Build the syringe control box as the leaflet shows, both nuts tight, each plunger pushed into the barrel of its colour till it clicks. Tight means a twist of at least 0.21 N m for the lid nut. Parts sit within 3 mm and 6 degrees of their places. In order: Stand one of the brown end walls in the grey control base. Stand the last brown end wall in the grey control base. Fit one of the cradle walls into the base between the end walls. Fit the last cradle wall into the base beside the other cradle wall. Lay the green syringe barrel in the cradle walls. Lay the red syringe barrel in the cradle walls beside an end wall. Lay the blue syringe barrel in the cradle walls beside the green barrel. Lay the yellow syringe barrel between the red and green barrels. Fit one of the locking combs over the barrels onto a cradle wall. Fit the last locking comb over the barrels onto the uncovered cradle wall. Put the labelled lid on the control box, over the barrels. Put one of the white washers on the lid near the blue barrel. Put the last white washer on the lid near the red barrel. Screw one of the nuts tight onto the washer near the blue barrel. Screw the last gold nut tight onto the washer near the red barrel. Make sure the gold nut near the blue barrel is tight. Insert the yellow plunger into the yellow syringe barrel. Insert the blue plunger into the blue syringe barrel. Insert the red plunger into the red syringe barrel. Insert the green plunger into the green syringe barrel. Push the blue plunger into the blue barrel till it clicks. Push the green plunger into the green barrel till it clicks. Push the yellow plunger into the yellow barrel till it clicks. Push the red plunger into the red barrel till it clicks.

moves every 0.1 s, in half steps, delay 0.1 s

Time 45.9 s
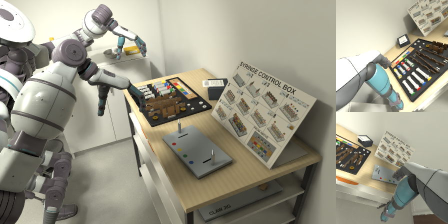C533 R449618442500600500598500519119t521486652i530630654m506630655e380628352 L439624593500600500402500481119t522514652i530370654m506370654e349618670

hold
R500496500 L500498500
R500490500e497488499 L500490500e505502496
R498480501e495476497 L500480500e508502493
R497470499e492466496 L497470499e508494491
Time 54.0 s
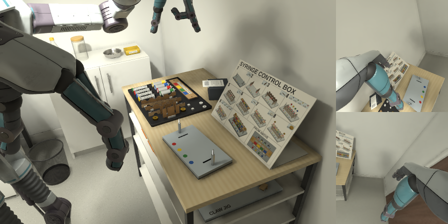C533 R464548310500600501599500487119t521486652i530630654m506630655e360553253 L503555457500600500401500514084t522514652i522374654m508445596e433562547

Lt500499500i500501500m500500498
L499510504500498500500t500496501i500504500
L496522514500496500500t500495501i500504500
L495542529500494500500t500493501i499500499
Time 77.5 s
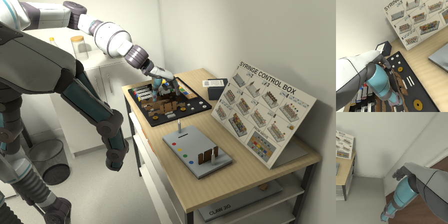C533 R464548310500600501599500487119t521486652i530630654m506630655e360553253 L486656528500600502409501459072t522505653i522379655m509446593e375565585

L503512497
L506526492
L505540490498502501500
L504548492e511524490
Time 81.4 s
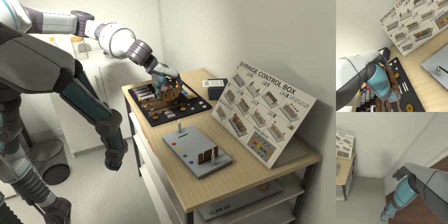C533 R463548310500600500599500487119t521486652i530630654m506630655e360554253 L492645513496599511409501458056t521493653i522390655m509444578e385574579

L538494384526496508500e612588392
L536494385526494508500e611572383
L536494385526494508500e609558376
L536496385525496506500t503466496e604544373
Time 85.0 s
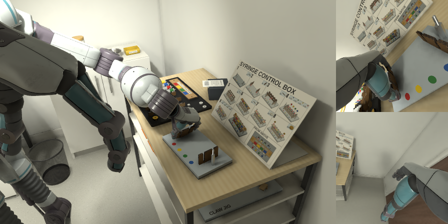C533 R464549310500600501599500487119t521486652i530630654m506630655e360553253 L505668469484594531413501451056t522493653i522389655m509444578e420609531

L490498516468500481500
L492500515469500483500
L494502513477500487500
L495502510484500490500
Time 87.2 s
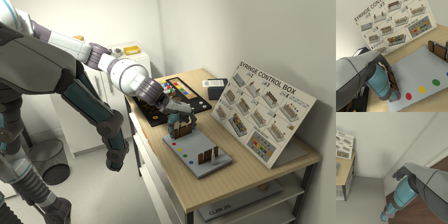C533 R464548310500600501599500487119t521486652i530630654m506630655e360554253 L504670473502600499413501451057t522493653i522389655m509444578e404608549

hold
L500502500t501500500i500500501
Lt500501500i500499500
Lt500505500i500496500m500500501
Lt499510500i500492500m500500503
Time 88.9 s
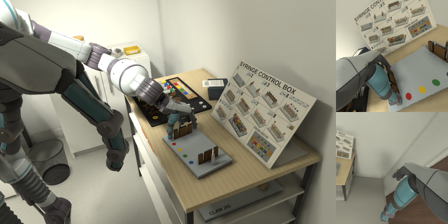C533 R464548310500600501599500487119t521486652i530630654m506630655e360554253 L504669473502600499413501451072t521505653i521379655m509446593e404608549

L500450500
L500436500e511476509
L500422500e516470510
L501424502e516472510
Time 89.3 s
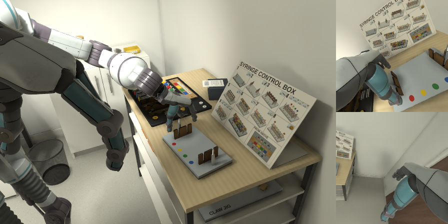C533 R464548310500600501599500487119t521486652i530630654m506630655e360554253 L504658473503600499413502451072t521505653i521379655m509446593e405605551

L498444501
L500466500
hold
hold
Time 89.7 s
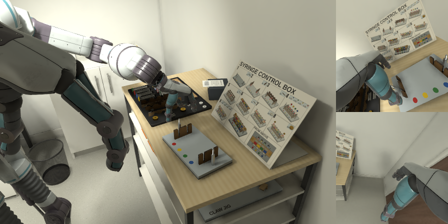C533 R464548310500600501599500487119t521486652i530630654m506630655e360554253 L504647473503600499413502451072t521505653i521379655m509446593e408600552

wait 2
Lm500500501
Lt500502500i503497500m499499514
Lt500505500i508494500m498488538
Lt500508499i508492499m499453556
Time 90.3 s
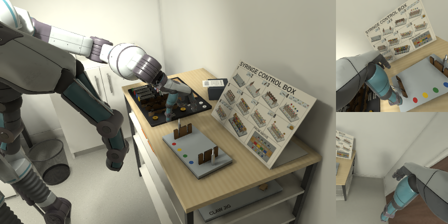C533 R464548310500600501599500487119t521486652i530630654m506630655e360554253 L504647473502600499413501451073t521505653i522378655m508446596e408600552

Lt500507499i508494499m501429545
Li505497499m502438521
Lm502470502
Lm501489499
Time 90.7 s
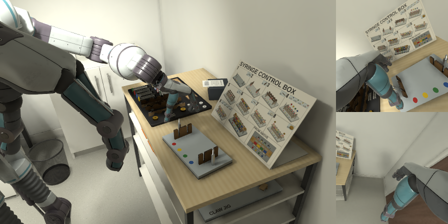C533 R464548310500600501599500487119t521486652i530630654m506630655e360554253 L504647473502600499413501451117t521513652i532371654m508381655e408600552

hold
hold
hold
hold
L498500507500504500500t500493501i501506501m500502500
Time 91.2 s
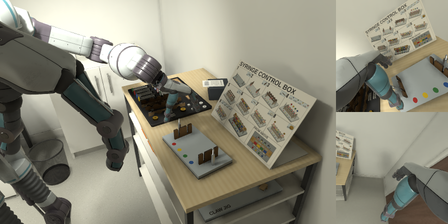C533 R464548310500600501599500487119t521486652i530630654m506630655e360554253 L504647473502600499413501451119t521514652i533370653m509370654e408600552

L495500516500510500500t500489501i501509501m500506500
L490502528502520499500t500487501i500511501m500509500
L486504540502528499500t500488500i500510500m500510500
L483504550500534500500t500489500i500510500m500511500
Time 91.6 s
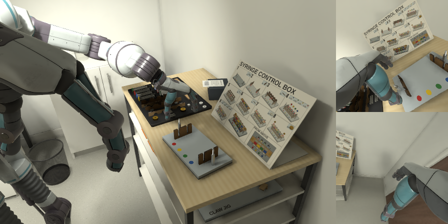C533 R464548310500600501599500487119t521486652i530630654m506630655e360554253 L502648477502600500408502460102t522502653i534381655m509378654e405598556

L481502559500538500500t500489500i500510500m500511500
L480504561500540500500t500489500i500511500m500511500
L481502559498540501500t500489500i500511500m500511500
L481504559498540501500t500489500i500511500m500511500
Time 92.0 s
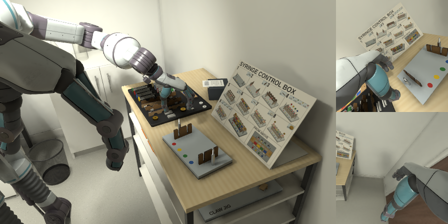C533 R464548310500600501599500487119t521486652i530630654m506630655e360554253 L499648489502600500401502486075t522488653i534394655m509391654e394587569

L482502561500540500500t500490500i500511500m500511500
L480504561501540502500t500491500i500511500m500511500
L482504561499540503500t500492500i500511500m500511500
L482504561498540501500t500492500i500511500m500511500
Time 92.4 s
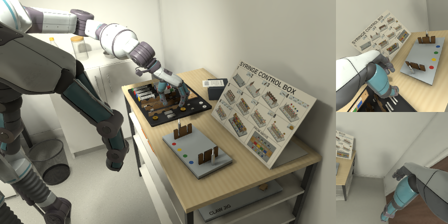C533 R464548310500600501599500487119t521486652i530630654m506630655e360554253 L494649501501600501401501516049t522476653i534408655m509405654e384573579

L482504561498540501500t500492500i500511500m500511500
L482504561499540503500t500492500i500511500m500511500
L482504561499540503500t500491500i500505500m500511500
L482504561500540500500t500491500i500504500m500505500
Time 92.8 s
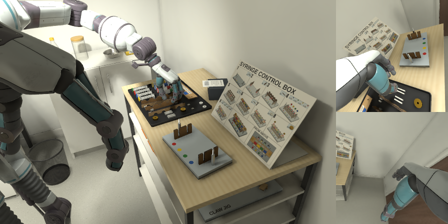C533 R464548310500600501599500487119t521486652i530630654m506630655e360554253 L491650514500600501410500544026t522467653i534422655m509419654e377561585

L482504561500540500500t500498500i500502500m500504500
L484504560501540502500t500497500
L484504560499540503500t500499500i500502500
L484504560499540503500t500495499i499503499m500503499
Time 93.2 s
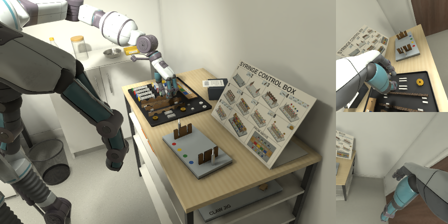C533 R464548310500600501599500487119t521486652i530630654m506630655e360554253 L487651526500600502426499568016t522461653i534425655m509424655e373555587

L482504561501540502500t499499500i499500500m500500499
L481506559501538502500i500499500m500499500
L484508554499536503500
L488524542499530503500
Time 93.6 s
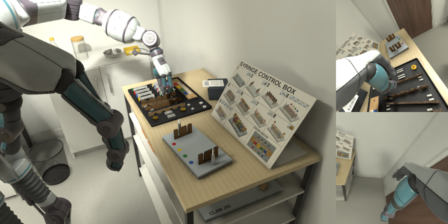C533 R464548310500600501599500487119t521486652i530630654m506630655e360554253 L483652539500600501448499585014t521459653i533425655m509425654e372554588

L492540528501520502500
L496538514501510502500
L499526503
L498514501
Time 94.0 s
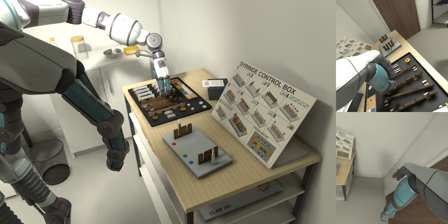C533 R464548310500600500599500487119t521486652i530630654m506630655e360554253 L482659544500600501459499591015t521460653i534425655m509424654e374558586

L497508499
L500504500
hold
hold
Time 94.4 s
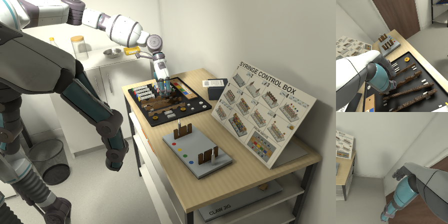C533 R464548310500600501599500487119t521486652i530630654m506630655e360554253 L481660544500600501459499591015t521460653i534425655m509424654e375559586

hold
hold
L497510499
L497524497e509504497
L499540496e511512494
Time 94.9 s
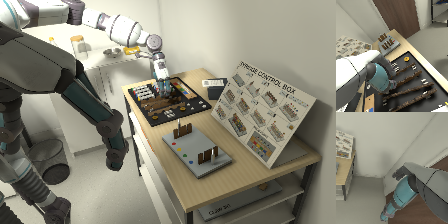C533 R464548310500600501599500487119t521486652i530630654m506630655e360554253 L481661544500600501459499591015t521460653i534425655m509424654e375560586

L501546497499500498500e508524493
L497546499e504530492
L498538501e506522494
L503524501
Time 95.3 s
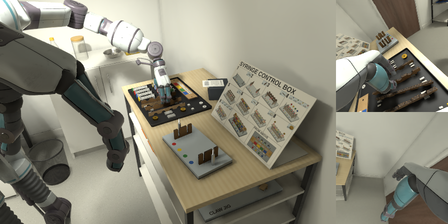C533 R464549310500600501599500487119t521486652i530630654m506630655e360554253 L481670543499600500459499591015t521460653i534425655m509424654e376564585

L500520500
hold
hold
hold
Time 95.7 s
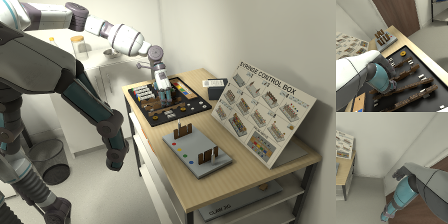C533 R464548310500600501599500487119t521486652i530630654m506630655e360553253 L481674543500600501459499591015t521460653i534425655m509424654e377566584

Lt500497500i500503500m500503500
Lt500495500i500505500m500505500
Li500505500
Lt500496500i500505500m500505500
Lt500501500i500505500m500505500
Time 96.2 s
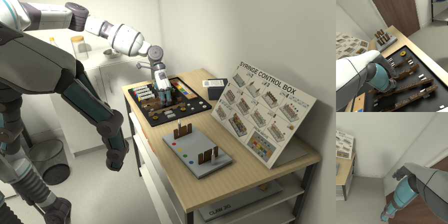C533 R464548310500600501599500487119t521486652i530630654m506630655e360553253 L481674543500600501459499591007t521456653i534429655m509429654e377566584

Lt500501500i500506500m500505500
Lt500498499i500501499m500500499
Lt501492498i499501499m500500499
Lt501488497i499501499m500501499
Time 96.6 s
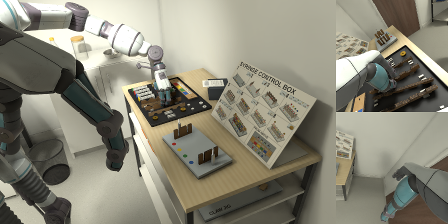C533 R464548310500600501599500487119t521486652i530630654m506630655e360553253 L481674543500600501459499591004t521457653i534433655m509433654e377566584

Li499504499m500503499
Li499505498m499504498
hold
hold
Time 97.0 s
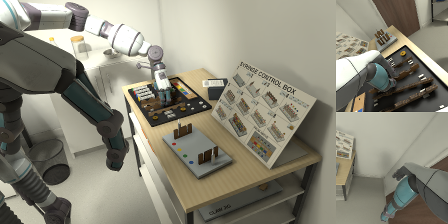C533 R464548310500600500599500487119t521486652i530630654m506630655e360553253 L481674543500600501459499591002t521454653i534432655m509431654e377566584

L499490498
L500480500
L500468500
L500460500
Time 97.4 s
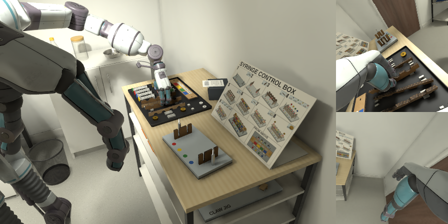C533 R464548310500600500599500487119t521486652i530630654m506630655e360553253 L481672543500600501459499591002t521454653i534432655m509432654e377565584

L500440500
L501424496498498501500
L506414481499490503500
L512422460499480504500
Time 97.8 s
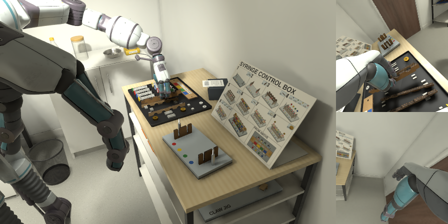C533 R464548310500600501599500487119t521486652i530630654m506630655e360553253 L481660543500600501459500591002t521454653i534432655m509431654e374558586

L519448441497470505500
L523478429497464505500
L524496427497462505500
L526498426499462504500
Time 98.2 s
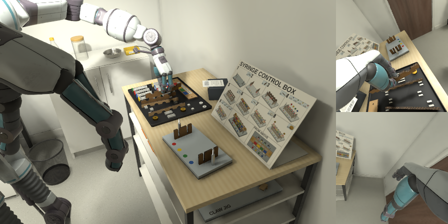C533 R464548310500600501599500487119t521486652i530630654m506630655e360553253 L484649532497600500442498581002t521454653i534432655m509431654e374555587

L526498424499462504500
L524498425500462506500
L524498425502462506500
L524498425502462506500e536530482
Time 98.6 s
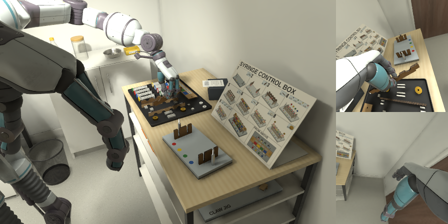C533 R464548310500600500599500487119t521486652i530630654m506630655e360553253 L490649516492600498422495562002t521454653i534432655m509431654e379560585

L526496424501462504500
L526496424502460506500
L524498427504460505500
L524498427504462505500
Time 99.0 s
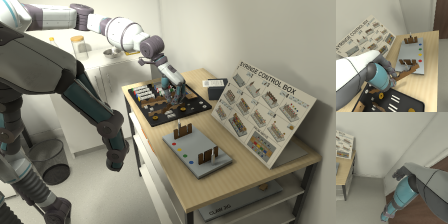C533 R464548310500600500599500487119t521486652i530630654m506630655e360554253 L495648500489599496408491537002t521454653i534432655m509431654e387568580

L526498426504462505500
L526496426504462507500
L524498425506462506500
L524500425507462508500e570548433
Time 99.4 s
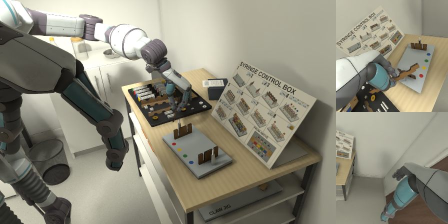C533 R464548310500600500599500487119t521486652i530630654m506630655e360554253 L500647485485599494402486510002t521454653i534432655m509431654e398579570

L526500424507462508500e572544426
L526498426507462508500e572542419
L524500425507462508500e571540414
L522502425507462508500e569536410
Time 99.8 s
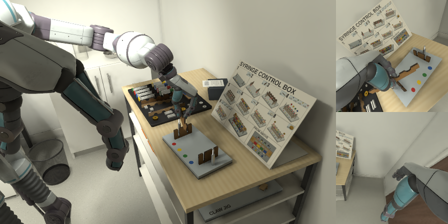C533 R464548310500600500599500487119t521486652i530630654m506630655e360553253 L505646469482598493404481482002t521454653i534432655m509431654e413589556

L522502427509464508500
L522508432509468508500
L515528451506476506500
L508546472504486505500
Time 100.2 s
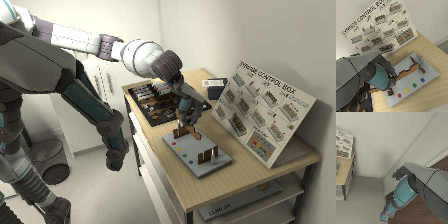C533 R464548310500600500599500487119t521486652i530630654m506630655e360553253 L510647454479597492413477456002t521454653i534432655m509431654e426596537

L501544489
L499526498
L500512500
L498510501
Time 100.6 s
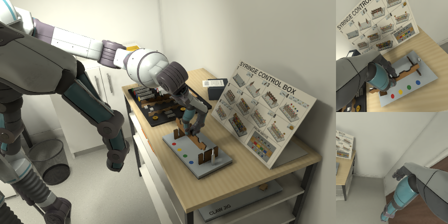C533 R464548310500600500599500487119t521486652i530630654m506630655e360553253 L511654451477597493416476451002t521454653i534432655m509431654e427600531

hold
hold
hold
hold
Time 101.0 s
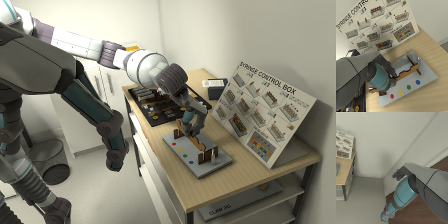C533 R464548310500600501599500487119t521486652i530630654m506630655e360553253 L511656451477597493416476451002t521454653i534432655m509431654e427600531

hold
L500504500503498497500
L500508500504498494500
L498512501504498494500
L499512503504500494500
L498512501
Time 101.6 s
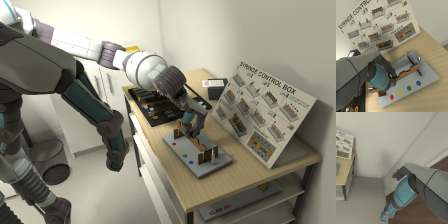C533 R464548310500600501599500487119t521486652i530630654m506630655e360553253 L511657451480598495416480449002t521454653i534432655m509431654e427601531

L500510500
L500508500
L503504501
L503502501e503494503
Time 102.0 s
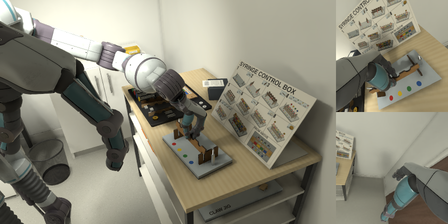C533 R464548310500600500599500487119t521486652i530630654m506630655e360553253 L511659451481598496416482449002t521454653i534432655m509431654e426602531

L503500501t500491498
L503502503
hold
L503500501
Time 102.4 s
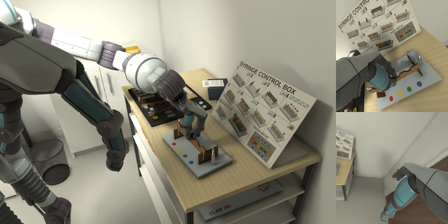C533 R464548310500600501599500487119t521486652i530630654m506630655e360554253 L511659452481598496416482449002t521454653i534432654m509431654e427601531

L503502501501500497500
L497502499506500487500
L490502495511500477500
L487506494516500472500
